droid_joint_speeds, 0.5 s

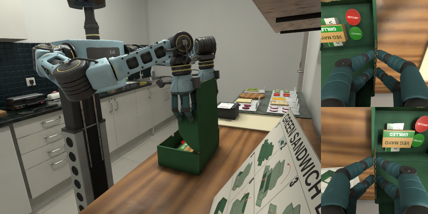R joints 74 22 -63 78 67 -104 -44, 561 -113 1054, 8 0 -100, -3 100 -1, 0, tips 19 -6 130, 19 7 130, -19 8 131, -19 -5 131. L joints 80 24 -72 77 74 -99 -43, 561 111 1053, 7 0 -100, 5 100 1, 0, tips 19 8 130, 19 -4 130, -19 -6 131, -19 6 131. Torso joints 768. Base. Camera 808 -658 1247, -51 82 -25, 85 52 -6

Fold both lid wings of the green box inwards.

[-0.27, 0.44, -0.20, 1.02, -0.59, 0.34, 0.56, 1.00, 0.000, 0.000, 0.000, 0.000, 0.000, 0.000, 0.000, 0.000, 0.000, 0.000, 0.000, 0.000, -0.24, 0.45, -0.16, 1.04, -0.68, 0.34, 0.61, 1.00, 0.000, 0.000, 0.000, 0.000, 0.000, 0.000, 0.000, 0.000, 0.000, 0.000, 0.000, 0.000, 0.002, 0.000, 0.000, 0.000]
